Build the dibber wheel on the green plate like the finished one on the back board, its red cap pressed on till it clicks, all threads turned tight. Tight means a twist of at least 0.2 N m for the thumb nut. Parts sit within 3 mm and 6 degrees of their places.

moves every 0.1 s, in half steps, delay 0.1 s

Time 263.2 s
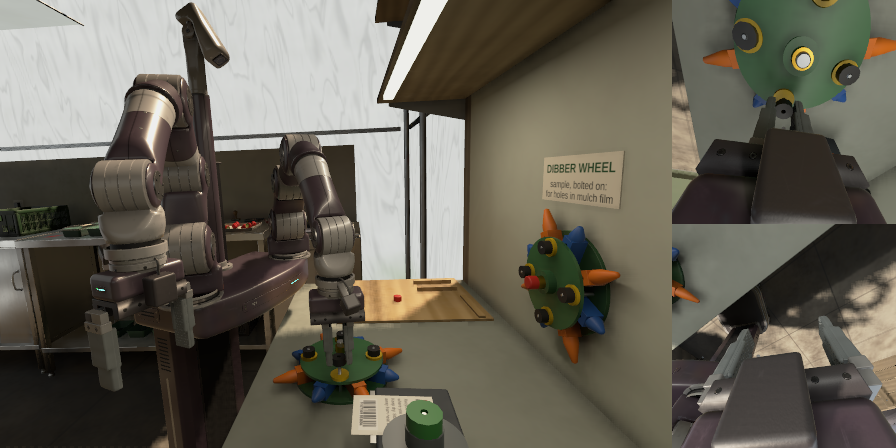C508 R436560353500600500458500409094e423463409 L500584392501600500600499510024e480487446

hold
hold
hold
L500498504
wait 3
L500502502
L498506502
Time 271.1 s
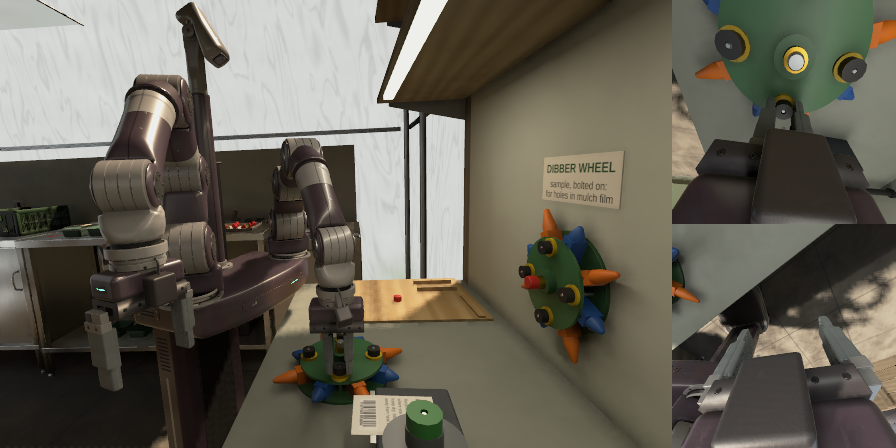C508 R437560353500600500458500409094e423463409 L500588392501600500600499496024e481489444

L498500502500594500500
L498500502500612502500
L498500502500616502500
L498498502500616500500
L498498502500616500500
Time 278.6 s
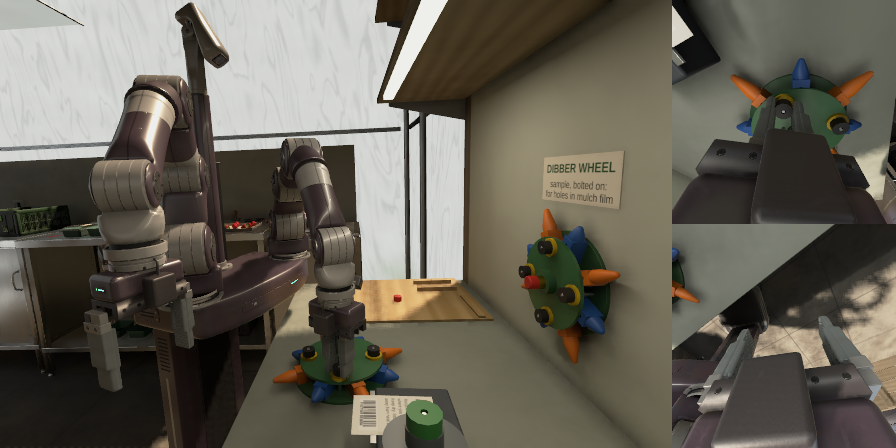C508 R436560353500600500458500409094e423463409 L499588392500600500421501561025e481489444

L502498506502616498500
L502498506500616498500
L502498504500616500500
L502498504500616500500
L502498504500614500500
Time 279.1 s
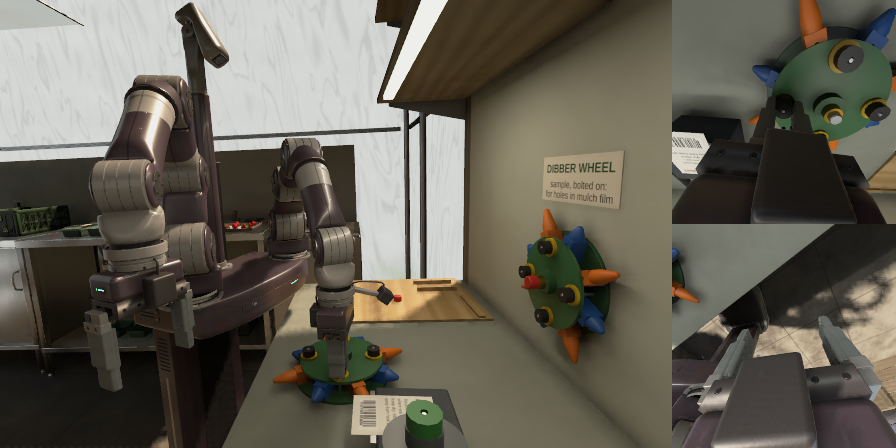C508 R436560353500600500458500409094e423463409 L499588392500600500529500596024e481489444

L502498504500600500500
L500498504500560500500
L500498504500520500500
hold
hold
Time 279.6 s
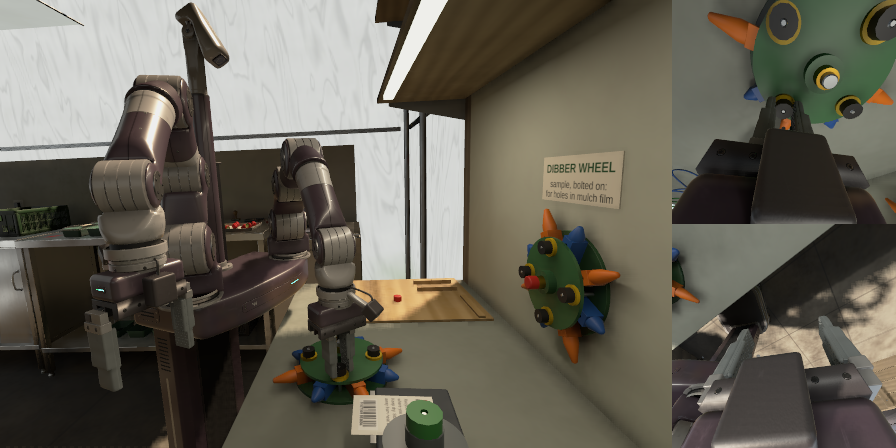C508 R436560353500600500458500409094e423463409 L499588392500600500585500553024e481489444

L500498504500450498510
L500498504500402498507
L500498502500384500500
L500498502500382500500
L500498502500384500500
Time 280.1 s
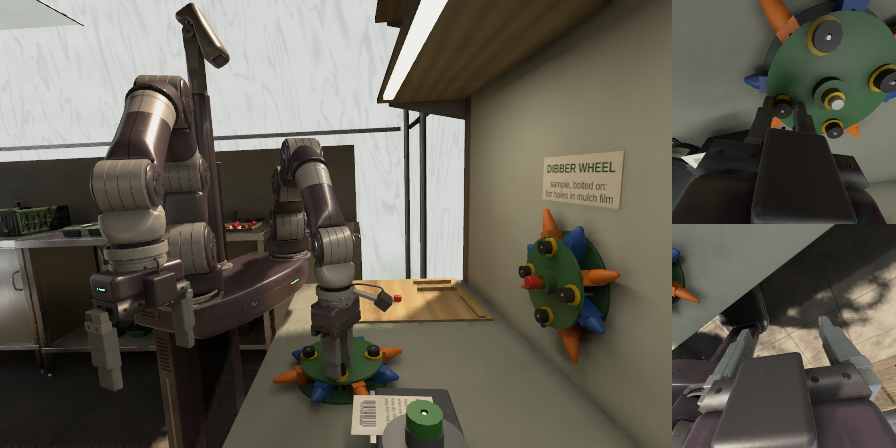C508 R437560353500600500458500409094e423463409 L500588392501600500541500591031e481489444

L500498502500384500500
L500498502500384498500
L500498502500384498500
L500498502498384500500
L500498502498384500500
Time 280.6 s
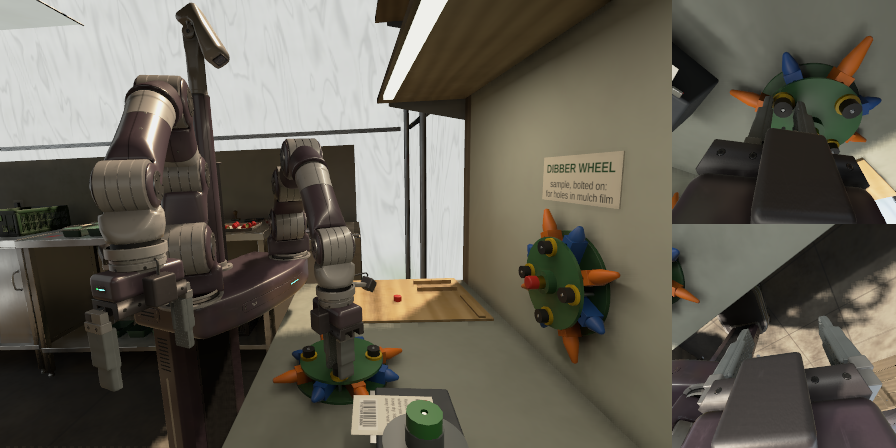C508 R436560353500600500458500409094e423463409 L500588392501600500436501577031e481489444

L498498502500384500500
L498498502500386500500
L500500502500384500500
L500500502500384500500
L498498502500384500500
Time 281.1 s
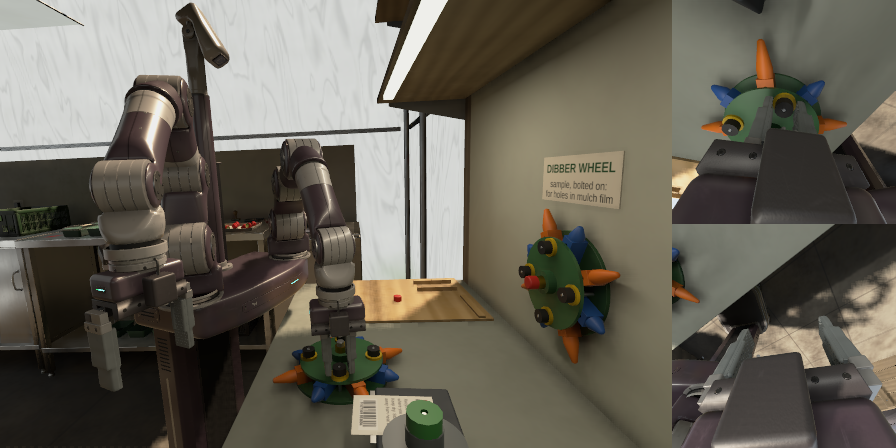C508 R436560353500600500458500409094e423463409 L500588392501600500403501477031e481490444

L498498502500384500500
L500498502498384498500
L500500504498384498500
L498500504500384500500
L500498502500384500500
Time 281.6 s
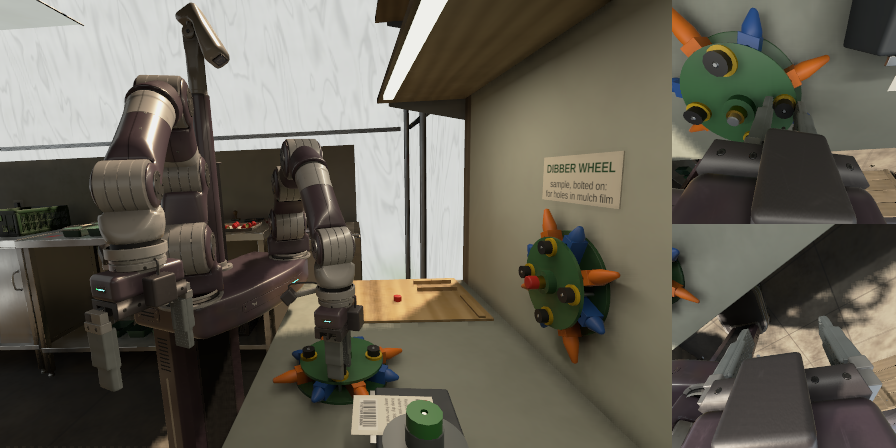C508 R436560353500600500458500409094e423463409 L500589392501600500478500402031e480490444

L500498502498384500500
L500498502498384500500
L500498502500384500500
L498498502500386500500
L498498502500394498500
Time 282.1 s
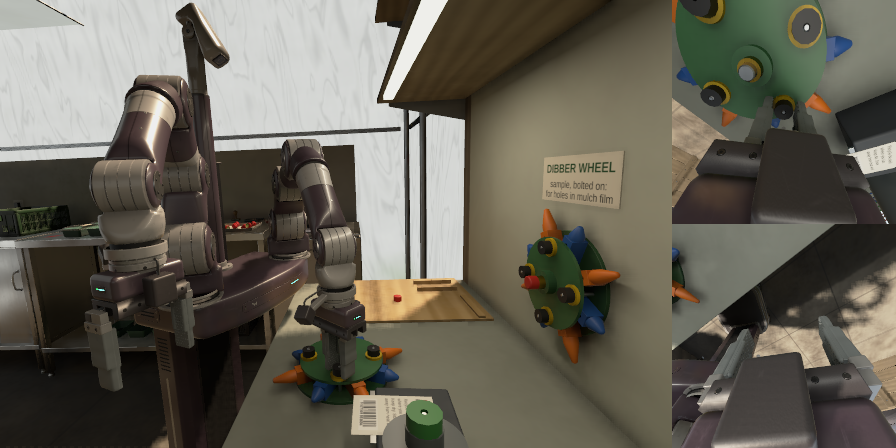C508 R436560353500600500458500409094e423463409 L500589392500600500578500437031e481490444

L498498502500410498468
L500498502498448500500
L500498502498482500500
hold
L500498502500508500500
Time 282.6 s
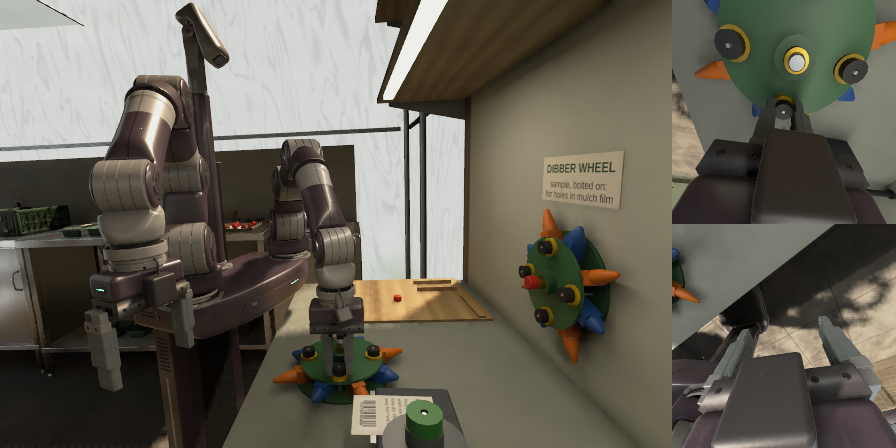C508 R436560353500600500458500409094e423463409 L500589392500600500600500497025e481490444

L500498502500550500500
L500498502500594500500
L500498502500614500500
L498498502500616500500
L498498502500614500500
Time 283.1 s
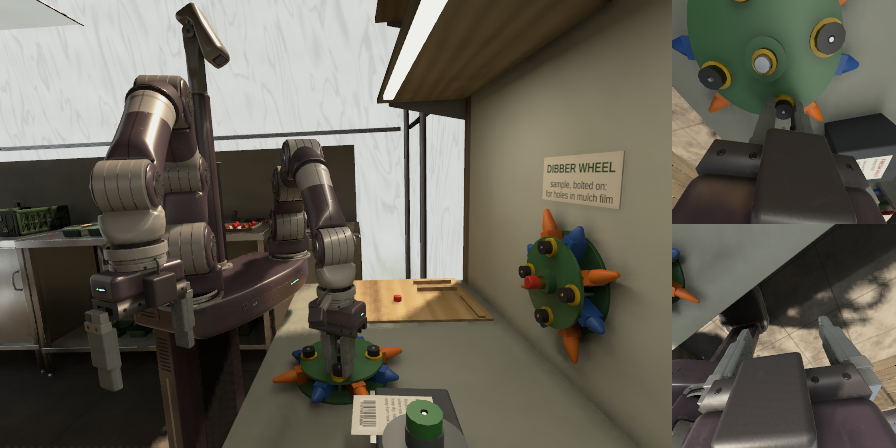C508 R437560353500600500458500409094e423463409 L500589392501600500581499441025e481490444

L498498502502616500500
L498498504502616500500
L498498504500616500500
L498498504502616502500
L498498504502616502500
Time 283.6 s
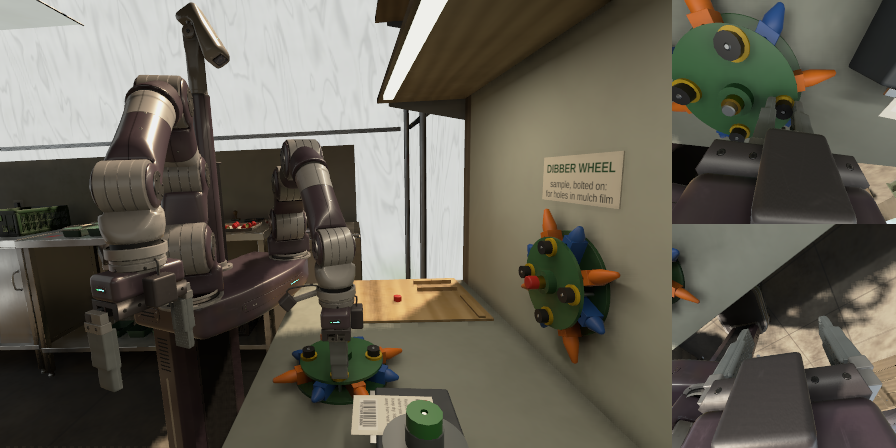C508 R437560353500600500458500409094e423463409 L500589392501600500483500401025e481490444

L498498506502616500500
L498498506502616500500
Re500502498 L498498506502616500500e502494496
L498498506502616500500
L500498508502616500500
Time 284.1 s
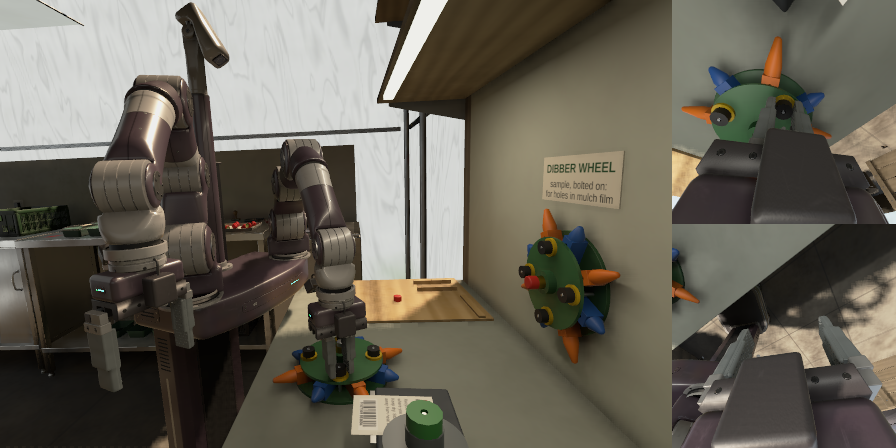C508 R436560353500600500458500409094e423463409 L500589391501600499404501471025e481489444

L500498508502616500500
L500498508502618500500
L500498506502618500500
L502498506502616500500
L500498504500616500500
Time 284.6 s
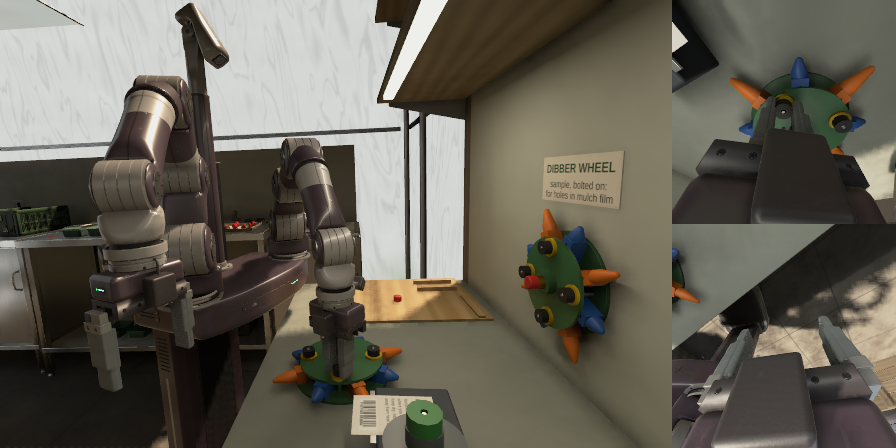C508 R436560353500600500458500409094e423463409 L499589392500600500432500573024e481489444

L500498504500614500500
L498498504500616500500
L498498504500618500500
L498498504500614500500
L498498506500606500500
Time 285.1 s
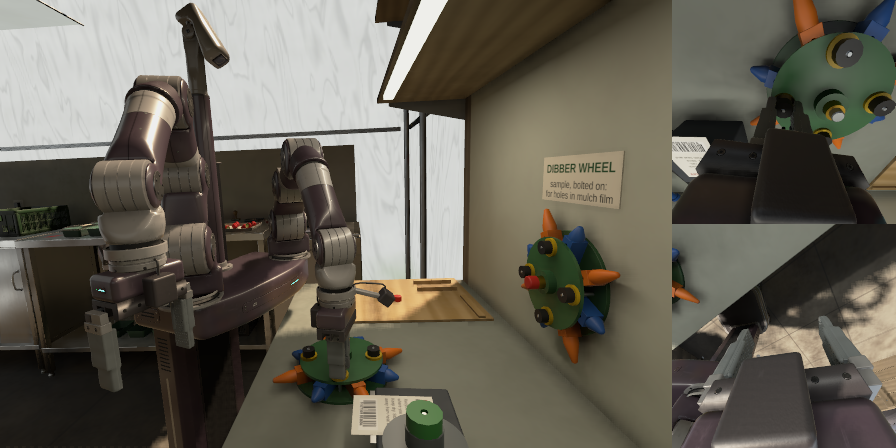C508 R437560353500600500458500409094e423463409 L500589392501600500536500593023e481489444

L498498506500590500500
L498496506500554500500
hold
L498496506500502500500
hold
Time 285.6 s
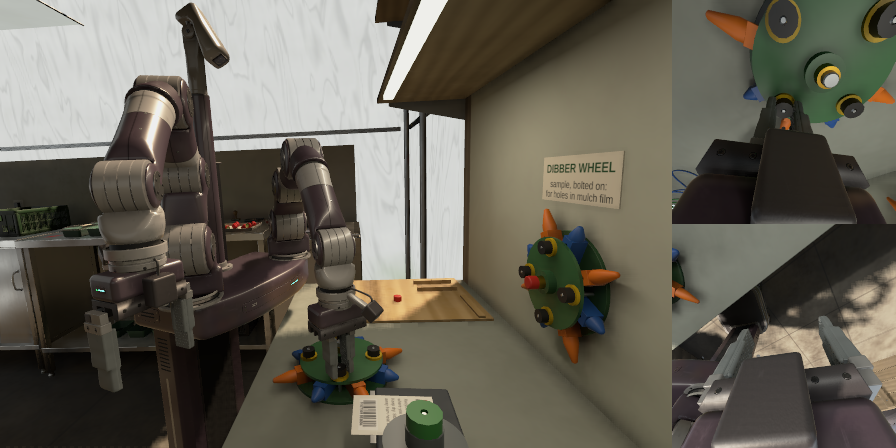C508 R437560353500600500458500409094e423463409 L500589392501600500585500553023e481489444

L500496506500492500510
L500496506500450500509
L498498504500406500500
L498500502500386500500
L500500500500384500500
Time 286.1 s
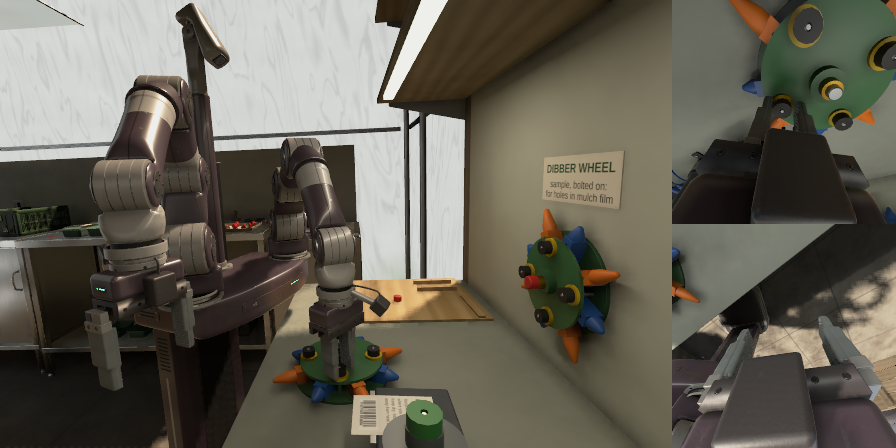C508 R436560353500600500458500409094e423463409 L500589392501600500560500580032e481489444

L500498500500384500500
L500498502500384498500
L500498504500384498500
L500498504498384500500
L500498502498384500500
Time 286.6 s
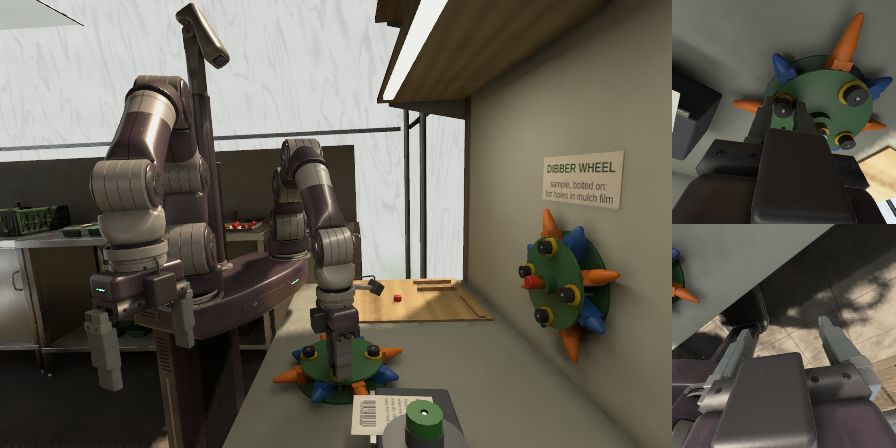C508 R436560353500600500458500409094e423463409 L500589392501600500455500590032e481490444

L498498502500384500500
L498500502500384500500
L500500502500384500500
L500498502500384500500
L500498502500384500500
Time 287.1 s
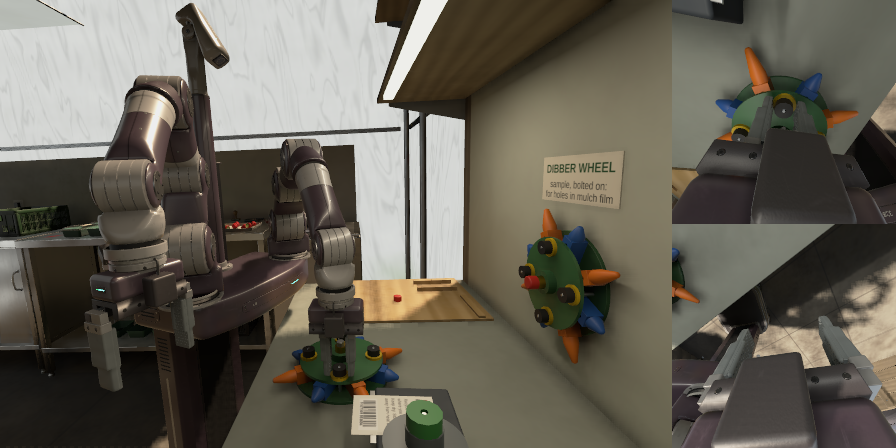C508 R436560353500600500458500409094e423463409 L500589392501600500401501511032e481490444

L498498502500384500500
L498498504500384500500
L500498502498394498500
L500498502498408498468
L498498502500444500500
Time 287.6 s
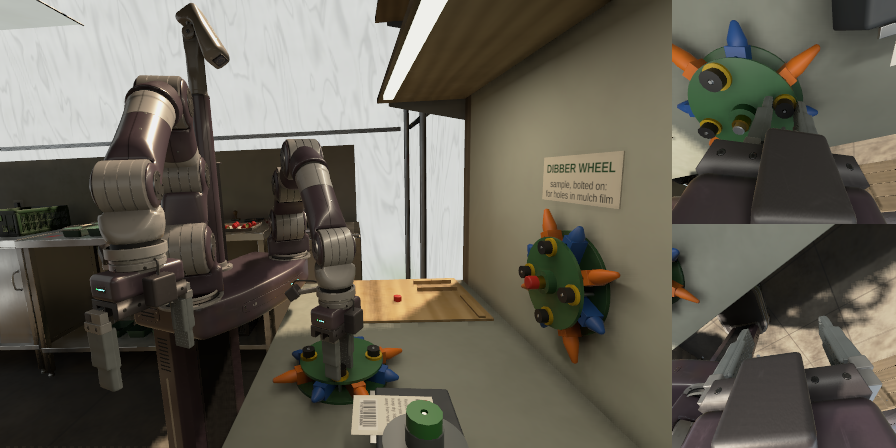C508 R436560353500600500458500409094e423463409 L500589392501600500454501411032e481490444

hold
L500498504500498500500
L500498504500508500500
L500498504500550500500
L500498504500594500500
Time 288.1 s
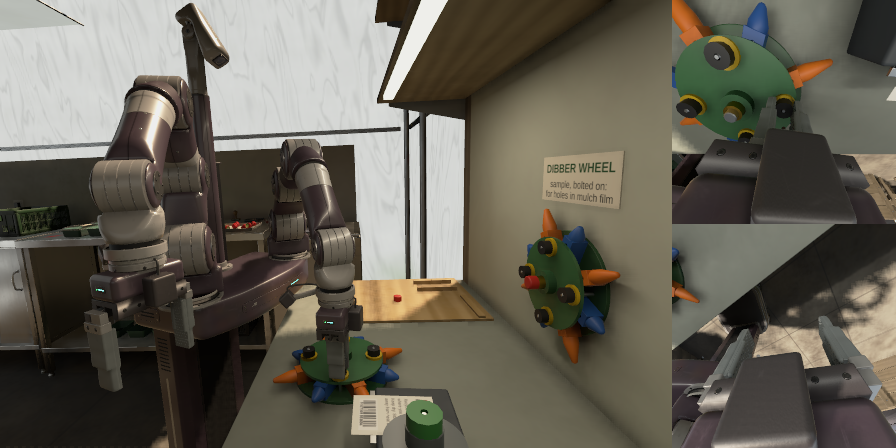C508 R436560353500600500458500409094e423463409 L499589392501600500477500403023e481490444

L500498504500612500500
L500498504502618500500
L500498504502618500500
L500498502502616500500
L500498502502616500500
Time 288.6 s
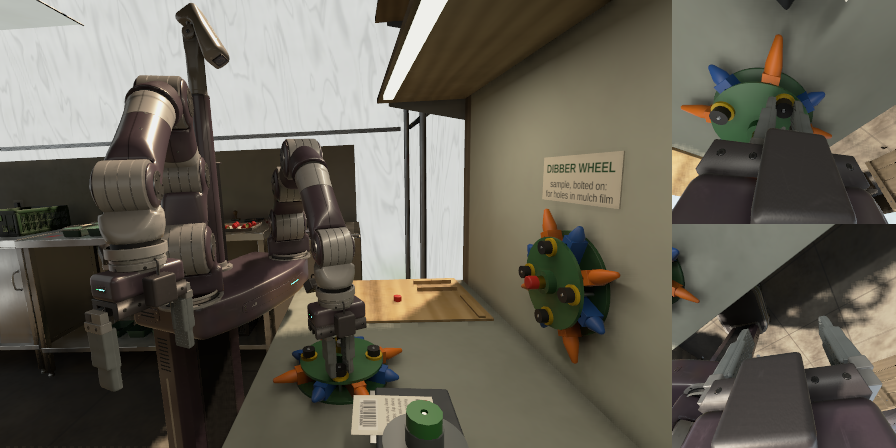C508 R437560353500600500458500409094e423463409 L500589392501600500408501460023e480490444

L500498502502616500500
L500498502500618500500
L498498502500616500500
L498498504502614500500
L498498504502616500500
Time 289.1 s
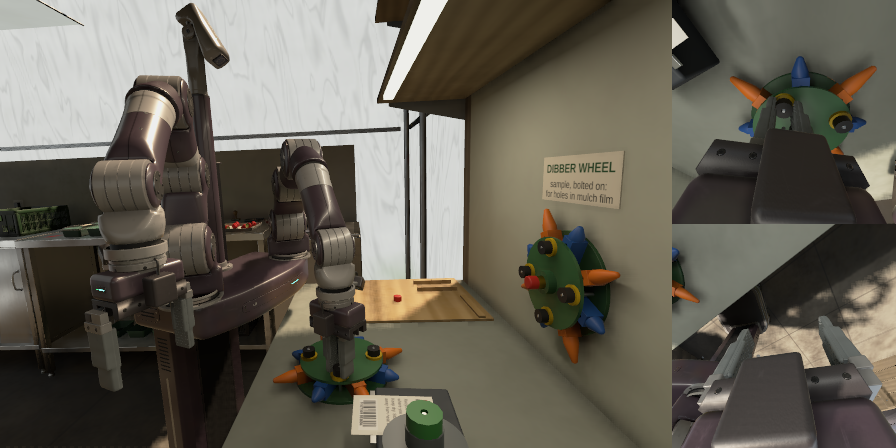C508 R437560353500600500458500409094e423463409 L500589392501600499431501572023e481490444

L498498504502616500500
L498498504502614500500
L498498504502606500500
L498498504502590500500
L498498504502554500500
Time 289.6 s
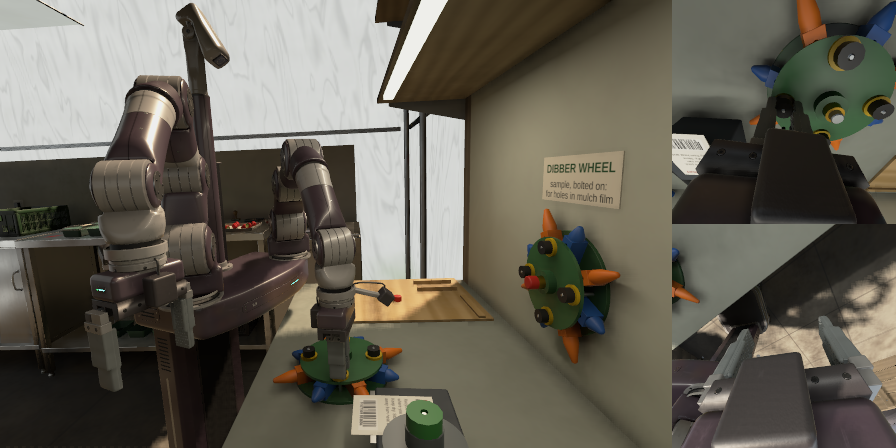C508 R437560353500600500458500409094e423463409 L500589392501600499531501595023e481490444

hold
hold
hold
L498498504502542500500
L498498504502578500500
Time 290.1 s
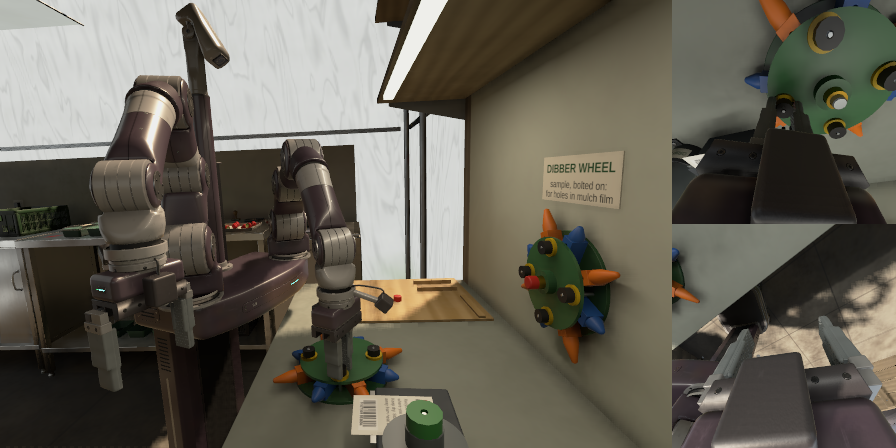C508 R437560353500600500458500409094e423463409 L500589392501600499552500585023e481490444

L498498504500556500500
L498498504500522500500
hold
hold
L498498504500500500510
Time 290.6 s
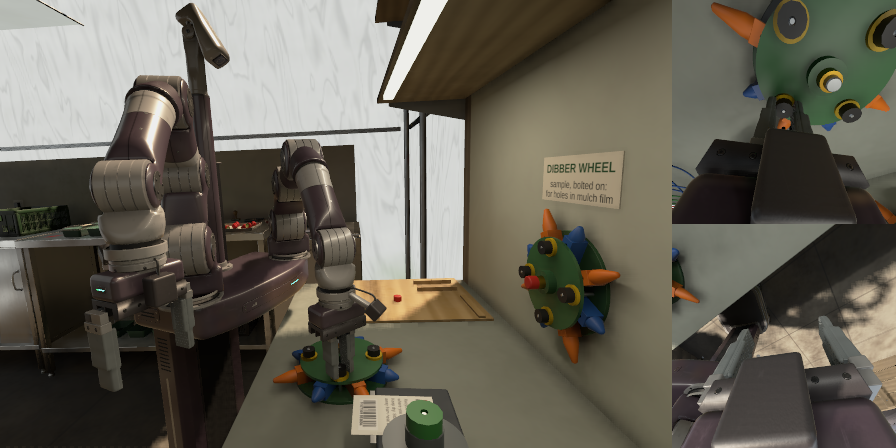C508 R437560353500600500458500409094e423463409 L500589392501600499580500560023e481490444

L498498504500500500509
hold
L500498502
L500498502500492500500
L500498502500450500500
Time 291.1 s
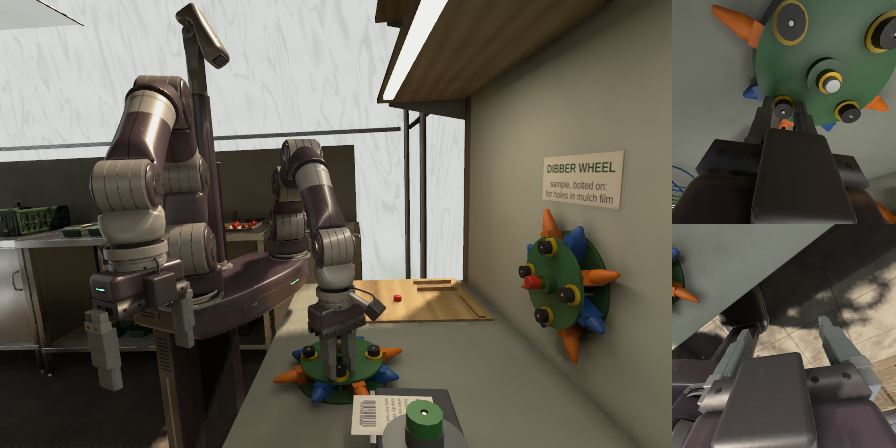C508 R436560353500600500458500409094e423463409 L500589392501600500580500559032e481490444

L500498502500408500500
L500500502500400500500
L498500502500414500468
L498498504500448500500
hold
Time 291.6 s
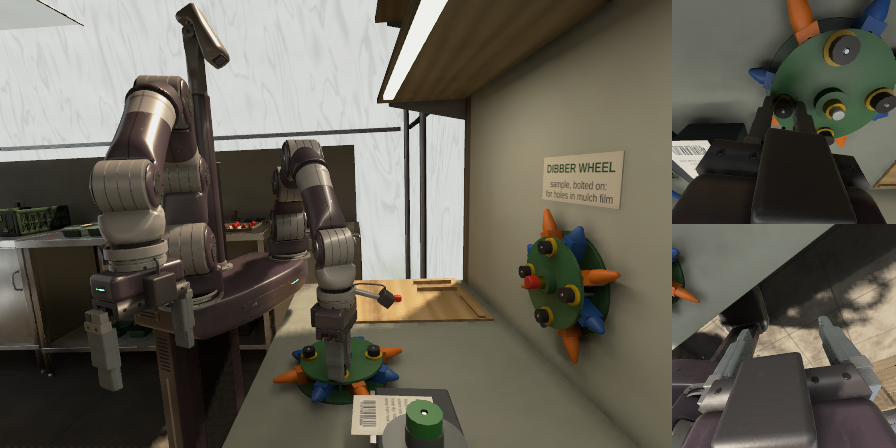C508 R436560353500600500458500409094e423463409 L500589392501600500523500597024e481490444

L500498504
L500498504500504500500
L500498504500528500500
L500498504500550500500
L500498504500538500500
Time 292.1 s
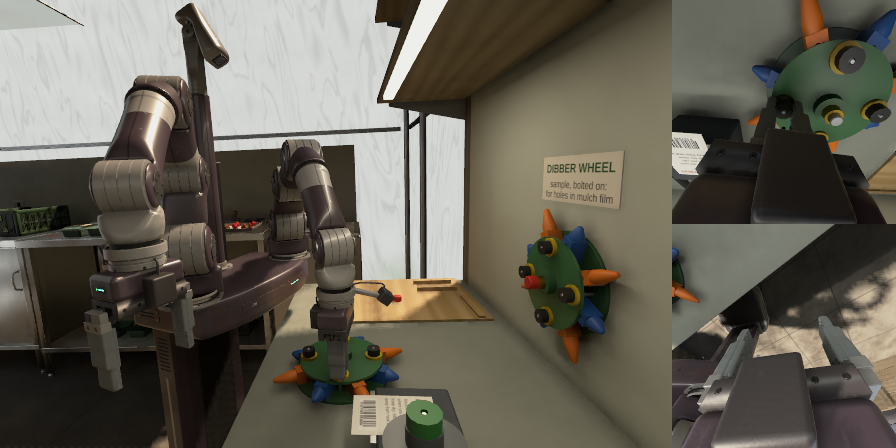C508 R436560353500600500458500409094e423463409 L499589392500600500522500597023e481490444

hold
hold
L500498504500504500510
L500498504500504500509
hold
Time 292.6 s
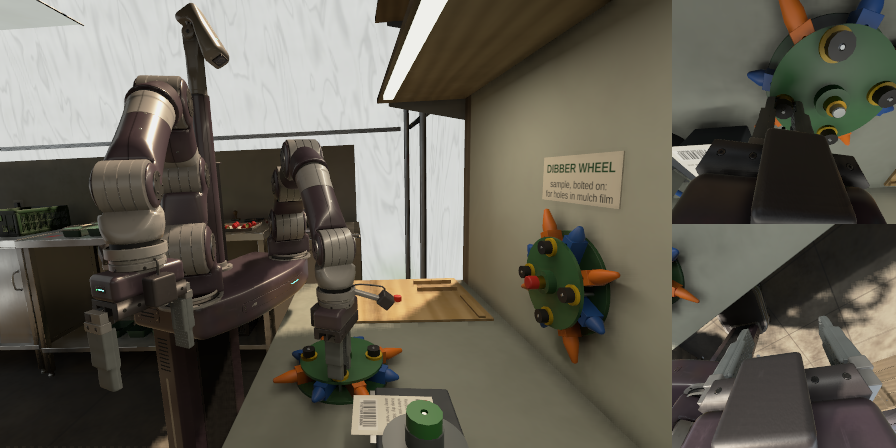C508 R436560353500600500458500409094e423463409 L500589392500600500537500593034e481490444

hold
L500496500
L500480502
L500464506
L507456522500498500500
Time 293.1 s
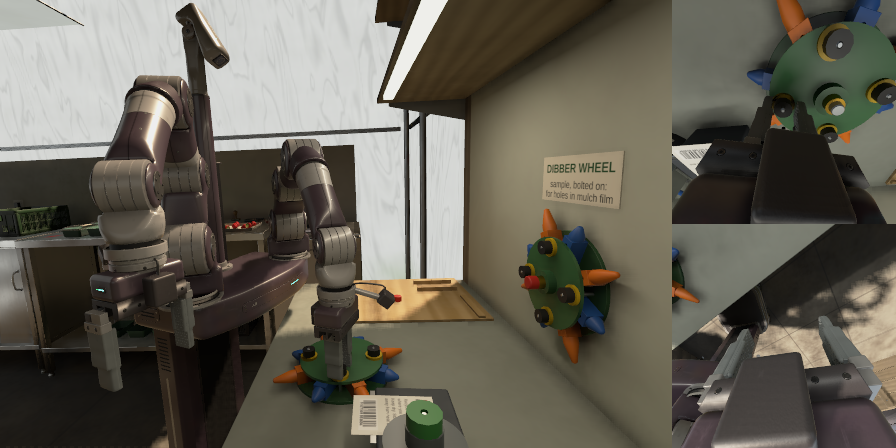C508 R436560353500600500458500409094e423463409 L500588392500600500538500592032e481489445

L517456544500494500503
L530466575500488500500
Re502500500 L541476601500482500500e518446560
L547486615500476500500
L549496617502472500500
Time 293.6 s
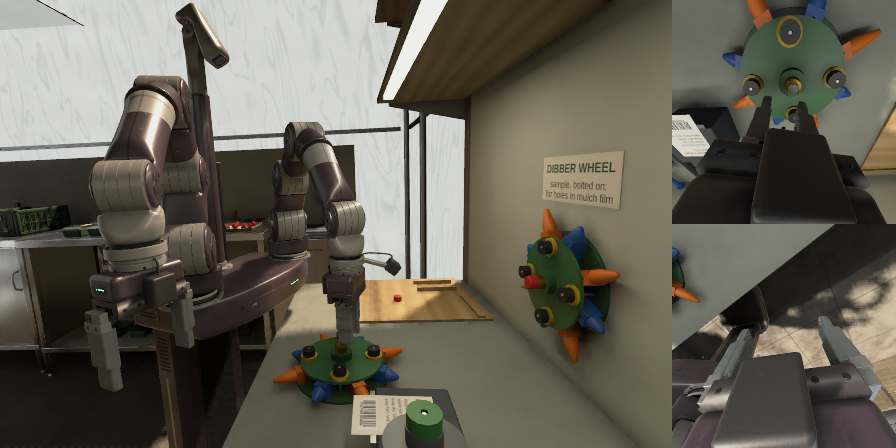C508 R436560353500600500458500409094e423463409 L506578407500600499530501595035e482477456

L549500619502470500500
L549500619502466500500
L549500619502464500500
L549504619502464500500
L549506619502466498500
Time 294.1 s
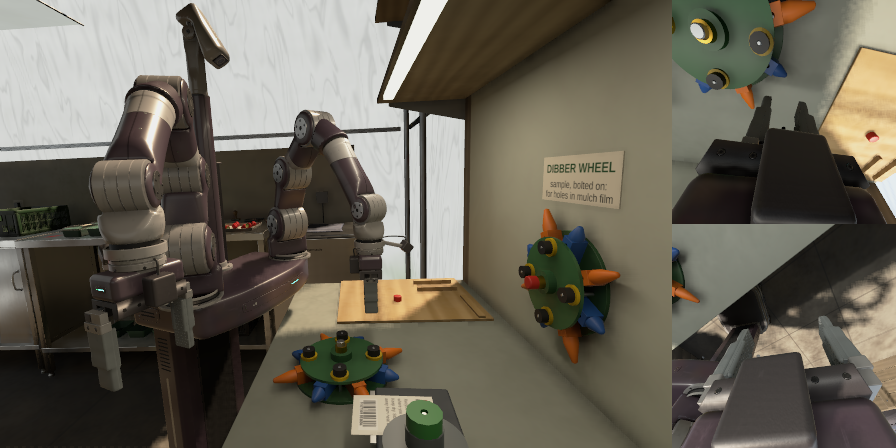C508 R436560353500600500458501409094e423463409 L519578439500600499500501600035e488469474

L547506619504466498500
L547508619504466500500
L549512619502468500500
L549516617502470498500
L547518615502474498500
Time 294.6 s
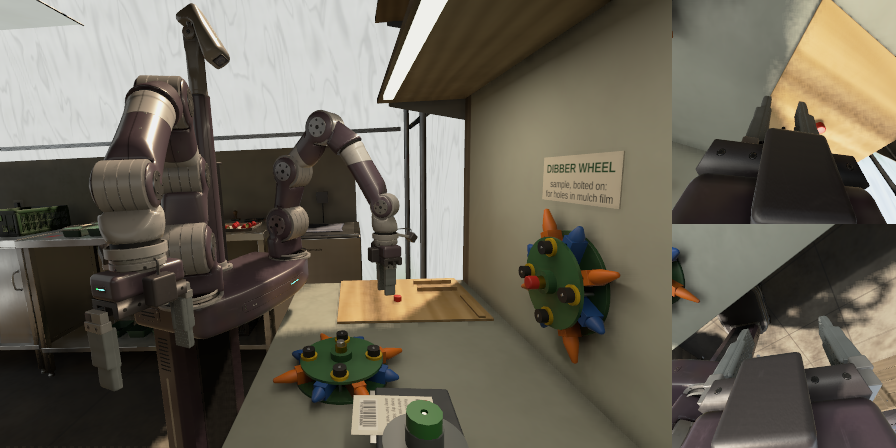C508 R436560353500600500458500409094e423463409 L533580471500600499469501595035e495468489

L545524609504480498500
L539528597504484498500
L526528567
L515526538502498500500
L506516516
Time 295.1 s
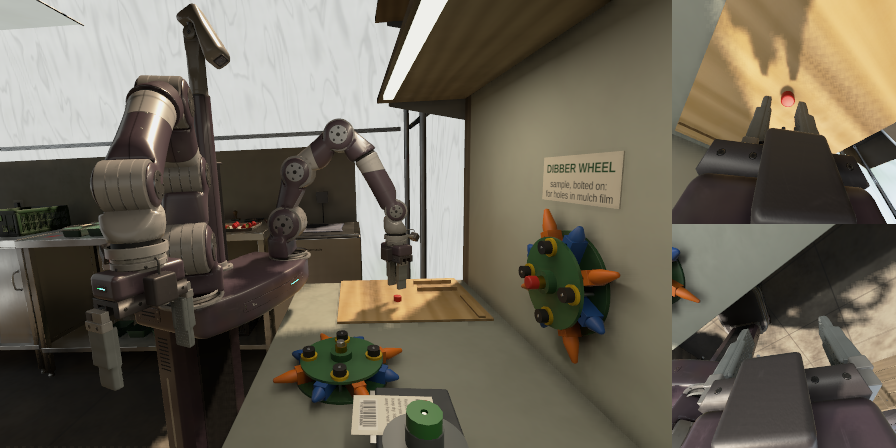C508 R437560354500600500458500409094e423463409 L543586496500600499453501588035e504472500

hold
hold
hold
hold
hold
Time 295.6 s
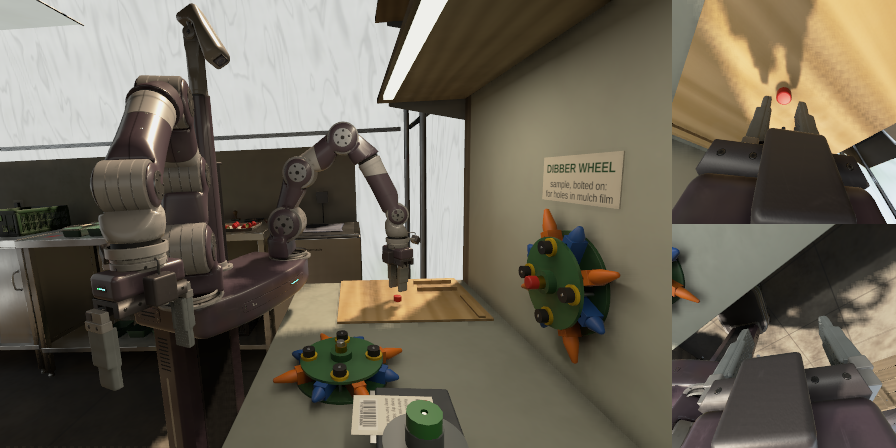C508 R437560353500600500458500409094e423463409 L544589499500600500453500588035e506474501

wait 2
L498512498
L496524498500498500500
L498530500
L498530500
L498522500
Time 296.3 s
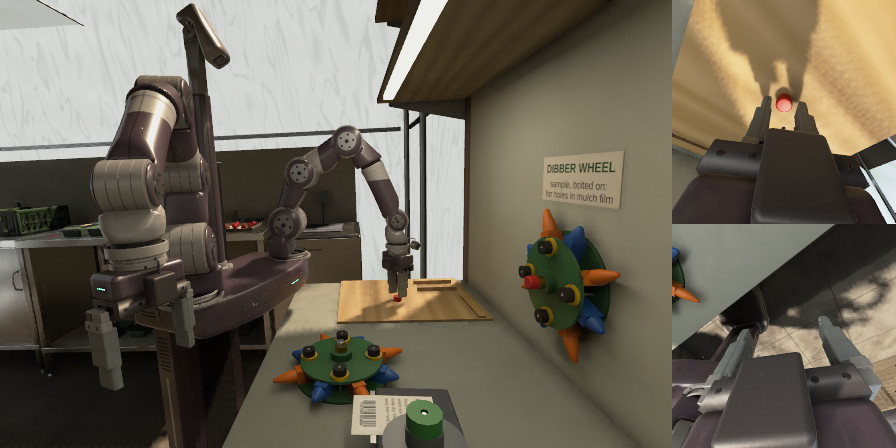C508 R437560353500600500458500409094e423463409 L544594498500600500452500588035e509476500

L498512500500500498500
hold
L498500502
hold
L500498500500500500465
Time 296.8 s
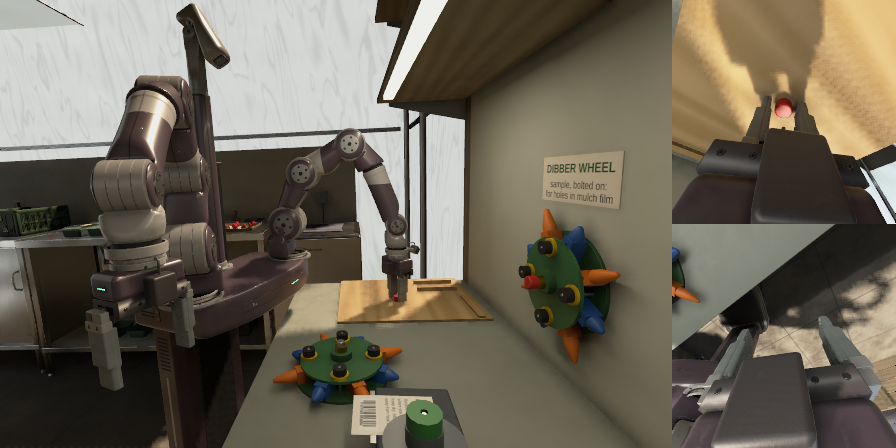C508 R437560353500600500458500409094e423463409 L544597499501600500452500588035e511478500

L500498500
hold
hold
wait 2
L498482500
L496464494
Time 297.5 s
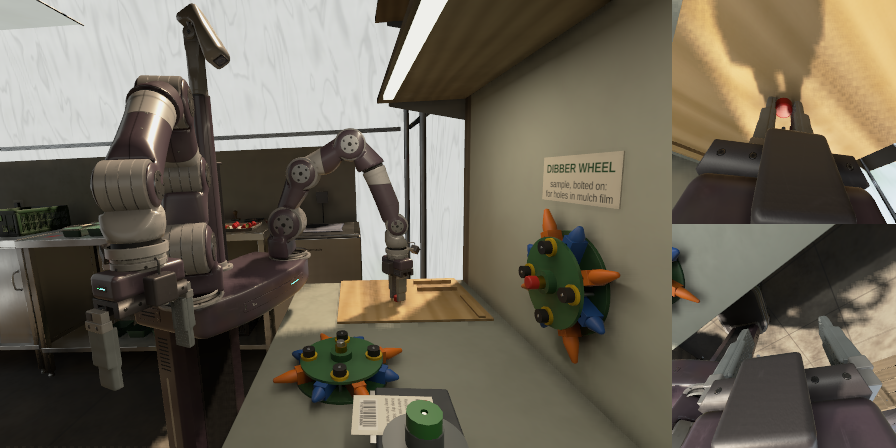C508 R437560353500600500458500409094e423463409 L544597498501600500452500588024e511478500

L485448474
L475438451
L462440425
L452448405
L447458395
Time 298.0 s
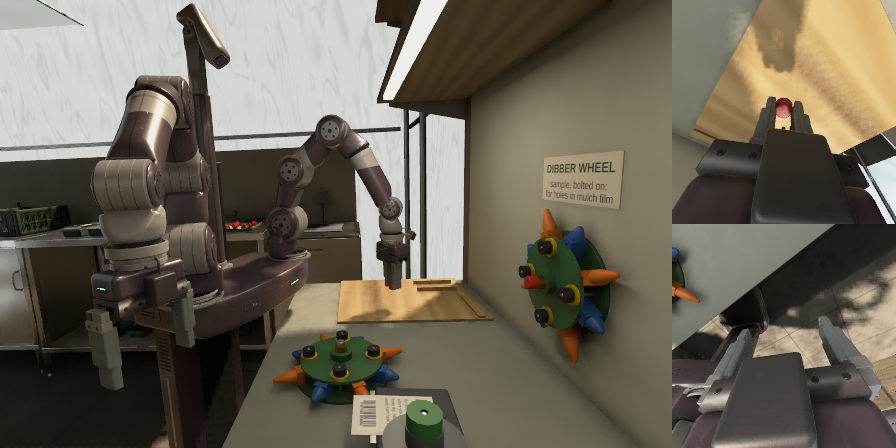C508 R437560353500600500458500409094e423463409 L537582485502600501452500588024e499469496

L445468391
L445476391
L445482389
L445486389
L445490389
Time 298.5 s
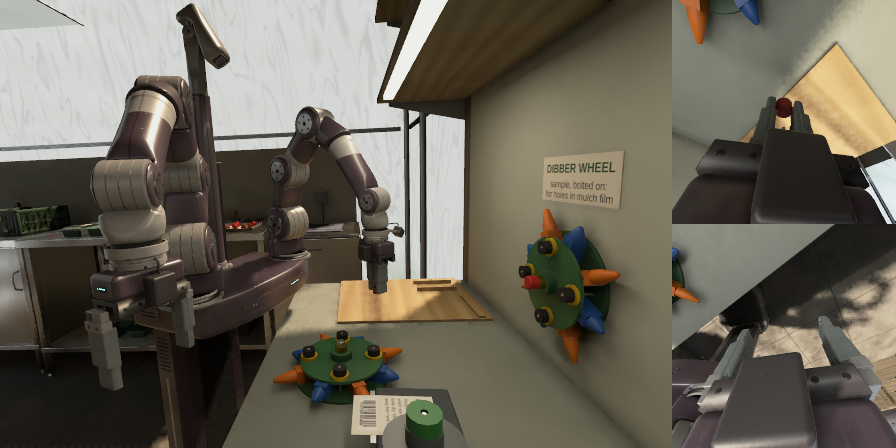C508 R436560353500600500458500409094e423463409 L523575455502600501452500588024e487465484

L445494387
L443498387
L443502387
L445506391
L449512401
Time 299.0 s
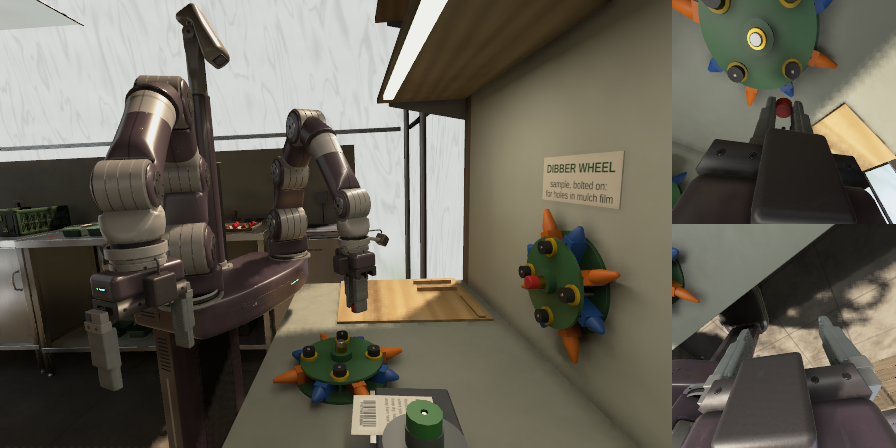C508 R436560353500600500458500409094e423463409 L508574425501600501452500588024e482469469

L458518417
L473522445
L487524474
L496516492
hold
